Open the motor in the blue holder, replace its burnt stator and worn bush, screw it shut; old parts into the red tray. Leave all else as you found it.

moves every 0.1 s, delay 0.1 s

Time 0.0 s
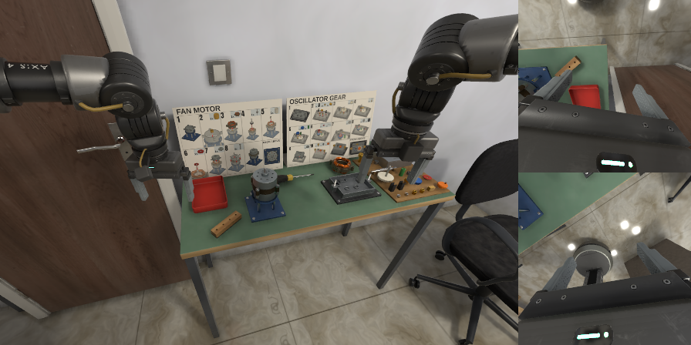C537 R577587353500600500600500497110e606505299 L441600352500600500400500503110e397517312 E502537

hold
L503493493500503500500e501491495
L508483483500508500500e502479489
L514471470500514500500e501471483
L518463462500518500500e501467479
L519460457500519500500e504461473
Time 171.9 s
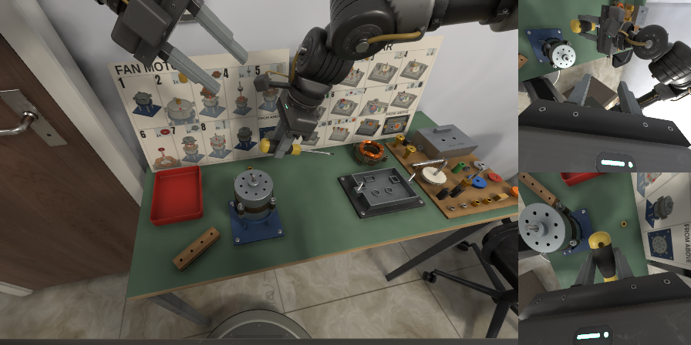C550 R511597345474597499483497599033e582510319 L490538324571570500570429500050e383498293 E500550

R513554524501495482500e452518515
R511551519501496486500
R507547512501497490500
R504541506
R502534502
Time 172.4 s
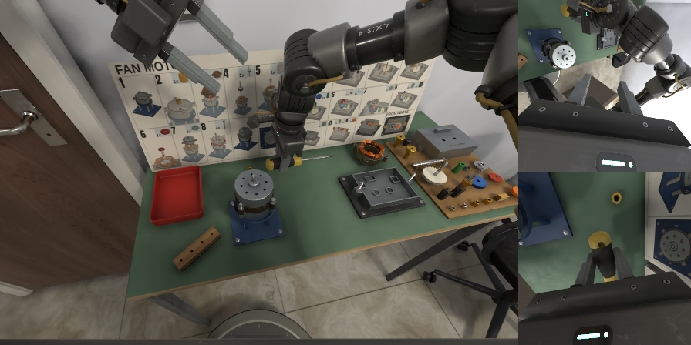C550 R515620353495600499477500597033e566521325 L490538324571570500570429500050e383498293 E500550

R500524500
R500516499
R500508500
hold
hold
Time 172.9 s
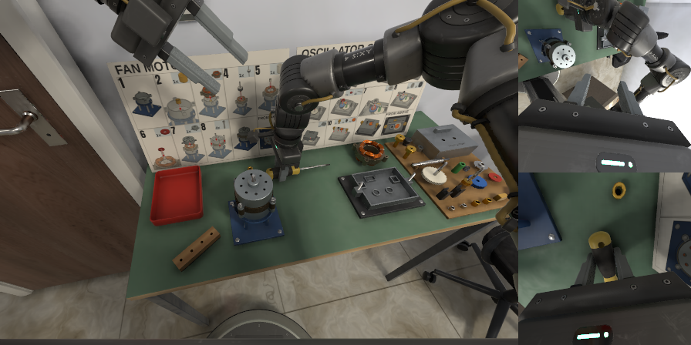C550 R515627353495600499477500597033e566526327 L490538324571570500570429500050e383498293 E500550

hold
hold
hold
R500500500
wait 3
R500500500500500500510 L503515497500500509476
R500498500 L507532494500500519500
R501487500 L512549491501501530500
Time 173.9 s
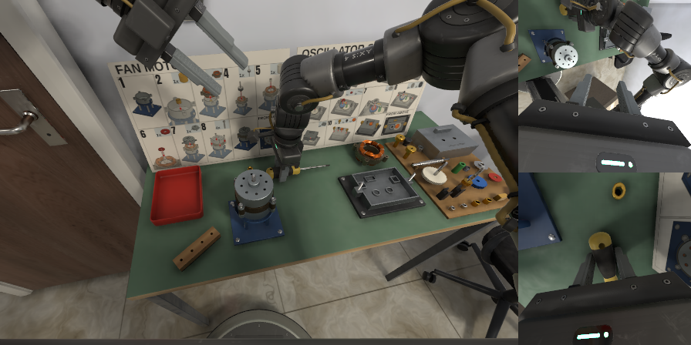C550 R515627353495600499477500597043e566526327 L491543323564577500577436500031e388495294 E500550

R504473500500499500500 L513557490501501535500e576464510
R508458496500495500500 L513560489501501538500e591467510
R514452490501488500500 L511558488501500536500e597477508
R522452482501479499500 L509550490501500531500e588488507
R529456477501471499500 L506542492501500524500e571498505
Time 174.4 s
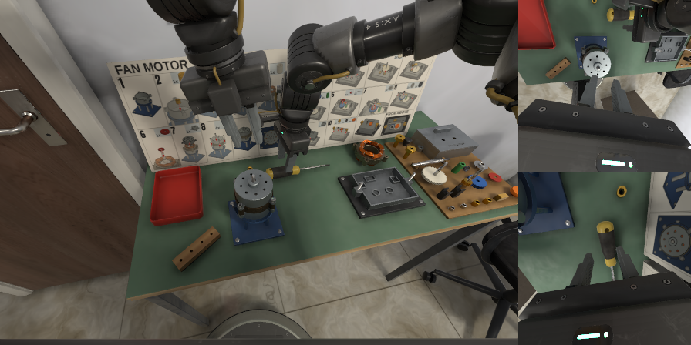C550 R519610350495600499464499593043e571512321 L496569319513599500599487498026e427483299 E500550

R533459474501467499500 L503532496500501514500e544505506
R533460473501466499500 L501524498
R533460473501466498500 L499513499500500501500
R532459472501465498500 L499506499
R533459472500465499500e530467463
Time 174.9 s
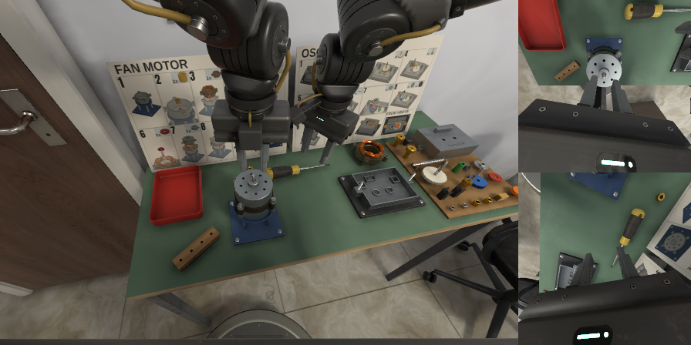C550 R535590338498600500421498561043e587495307 L497579318500600500600500498026e439485301 E500550

R534460472500466499500e529469461
R534460473500466498500e528471459
R533461474500467498500e530479462
R527466478500471499500e528489470
R521475482500478499500e523495477
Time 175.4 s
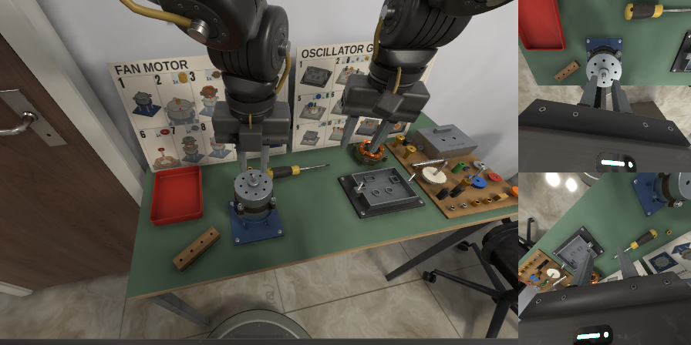C550 R550572326499600500401499512043e601484290 L497580318501600500600499498026e439485302 E500550

R513486490500487499500
hold
hold
R499500500
hold
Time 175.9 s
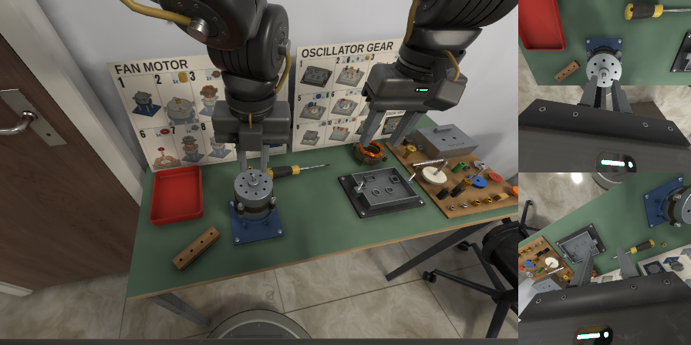C550 R553568323500600500400500500043e604483286 L497579318501600500600499498026e439485301 E500550

hold
hold
hold
L499510500
L499519499
L500523499
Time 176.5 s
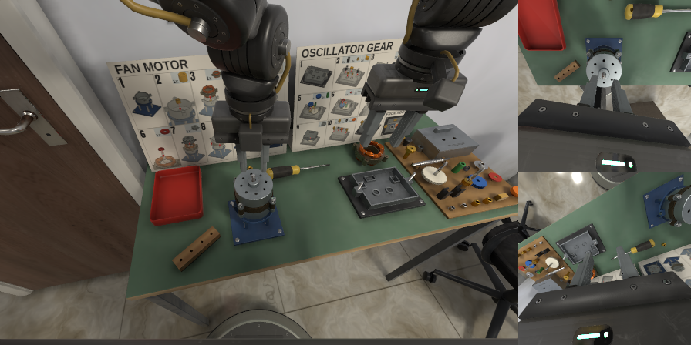C550 R553568323500600500400500501043e604483286 L497581318500600500600500498026e439487303 E500550

L500518500
L500511500
hold
hold
hold
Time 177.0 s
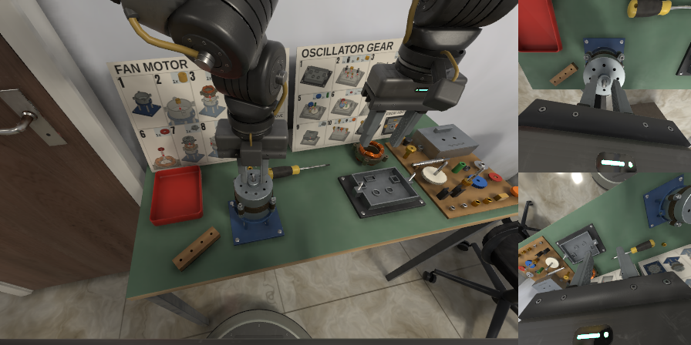C550 R553568323500600500400500501043e604483286 L497588317500600500600500498026e440489306 E500550

L500500500500500500474
hold
hold
hold
hold
hold
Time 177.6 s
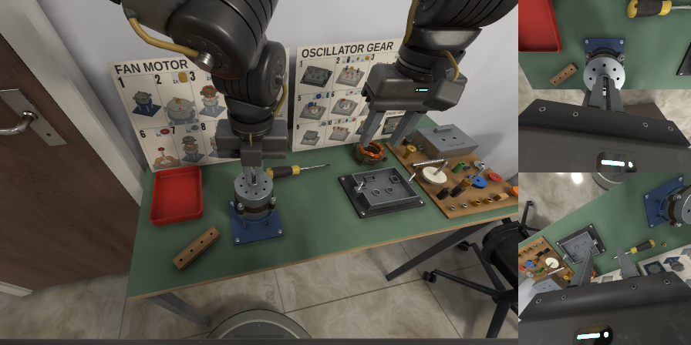C550 R553568323500600500400500501043e604483286 L497588317500600500600500498007e440489306 E500550

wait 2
L500499500
L500497500
L500495500
L500493500
L499493500
L499493500
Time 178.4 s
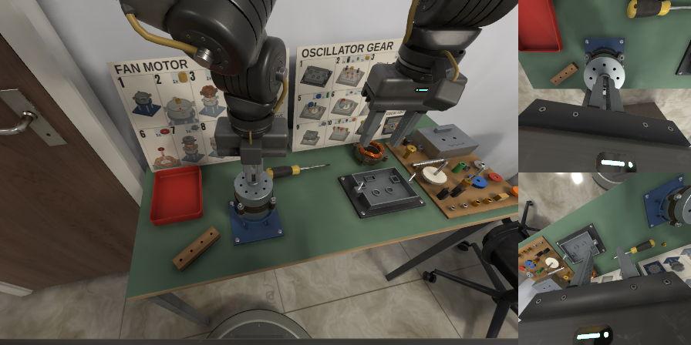C550 R553568323500600500400500501043e604483286 L497586317500600500600500498007e440489305 E500550

hold
L500495500
hold
hold
hold
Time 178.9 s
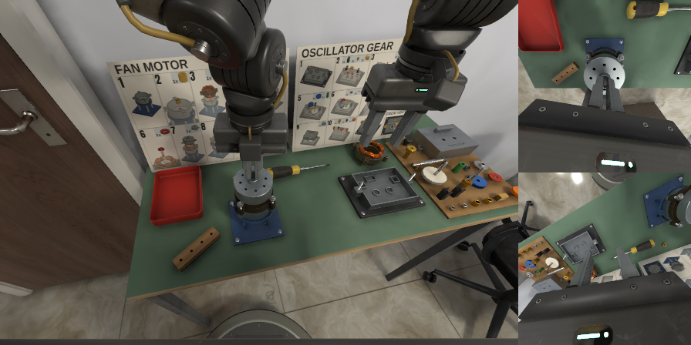C550 R553568323500600500400500501043e604483286 L497585318500600500600500498007e439488304 E500550

L500492499
L500485499
L500479499
L500478499
L500474500e498486486
L500470500e498484483
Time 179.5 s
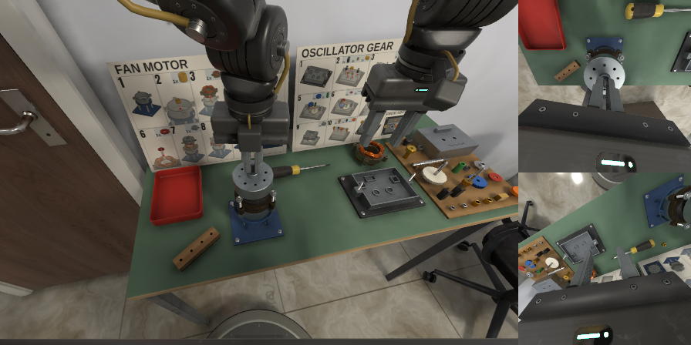C550 R553568323500600500400500501043e604483286 L497578317500600500600500498007e438484300 E500550

L500463500e497482480
L499458499e496482478
L496456499e494481476
L489459499e490482477
L475473499e478487482
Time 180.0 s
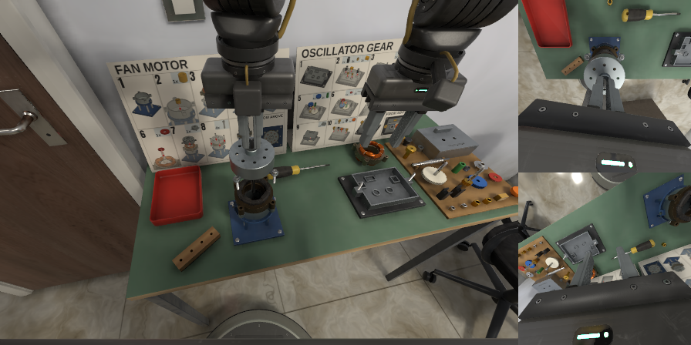C550 R553569323500600500400500501043e604483286 L496560317500600500600500498007e435475290 E500550

L462486498e466493487
L452496498e459498490
L450499498e457499490
L450499498e458500488
R499500499500499500540 L452499497e459501487
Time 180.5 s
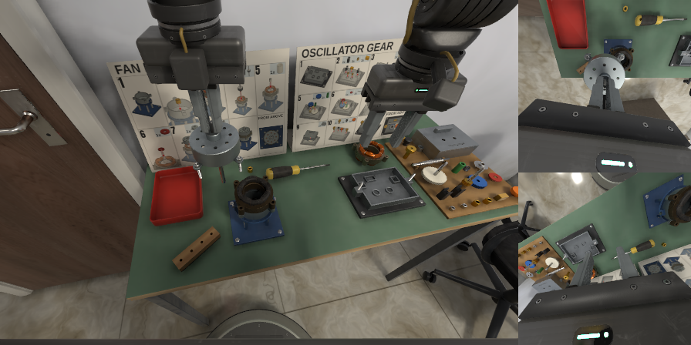C550 R553569323500600500400500501043e604483286 L477555317501600500600499498007e417474284 E500550

R488504498500498500540 L452499497e460503485
R474508497500497500540 L451500497e462504484
R459512496500496500540 L450500498e461507485
R449515495500495500536 L450500498e459512490
R445516495500494500500 L450499498
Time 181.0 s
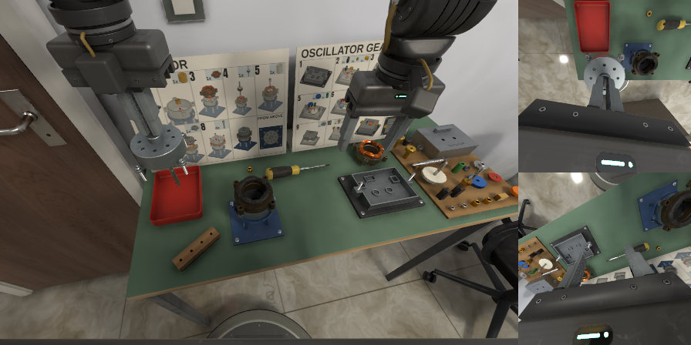C550 R543572322500600500400500496085e594483292 L454556316501600500600499498007e397477278 E500550

R445517495500494500500 L452500497
R446517494500494501500 L456499498
R446517494500494501500e451507518 L464499498
R446517494500494501500e449507514 L478498499
R446517495500494500500
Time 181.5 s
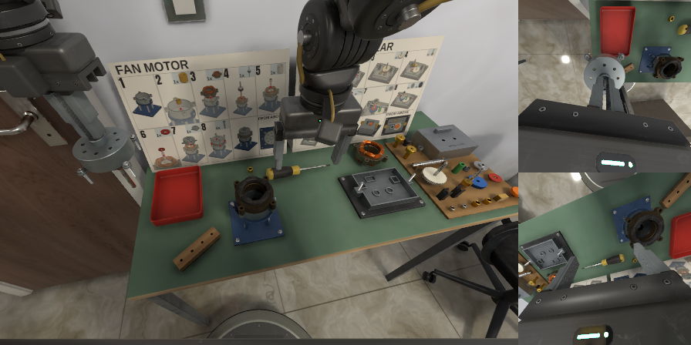C550 R517580320500600500401500487100e571486302 L434556315501600500600499498007e384482272 E500550

R450516495500495500500
R458515495500496501500
R474516497
R487516498
R497511499500499500500
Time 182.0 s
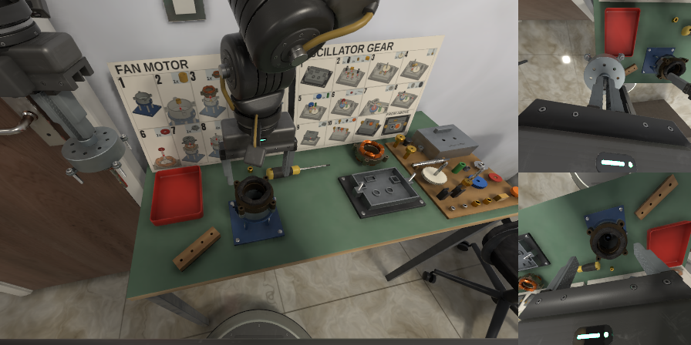C550 R498588318500600500402500480100e555491307 L432556315501600500600499498007e384482272 E500550

hold
hold
R500500500
hold
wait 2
R500509500
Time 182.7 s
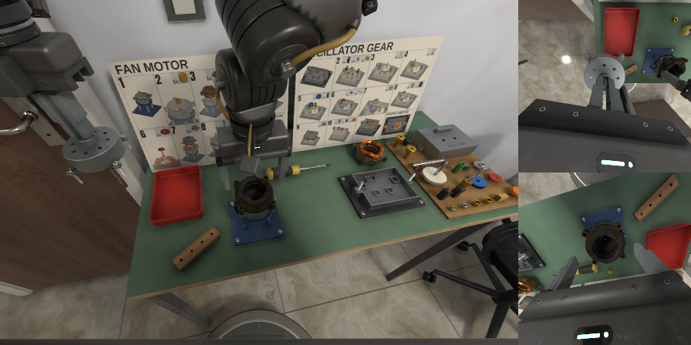C550 R497590318500600500402500479100e554492307 L432556315500600500600500498007e384482272 E500550

R499518500
R499525500
R499524501 L500499500
R500522500e494511508
R500519499
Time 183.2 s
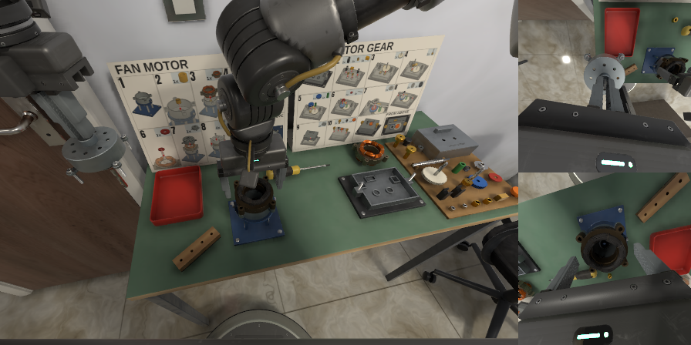C550 R497600318500600499402500479100e551498311 L432556315500600500600500498007e384482272 E500550

R500512499
hold
hold
R500500500500500501460
R500500500500500501460
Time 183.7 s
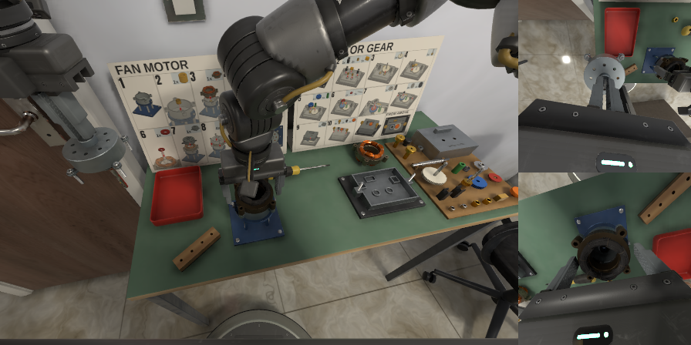C550 R497603318500600500402500479099e550499313 L432556315500600500600500498007e384482272 E500550

R501500499500500500460
R500499499500500500460
R500499499500500500490
R500499499500500500490
R500499500500500500490
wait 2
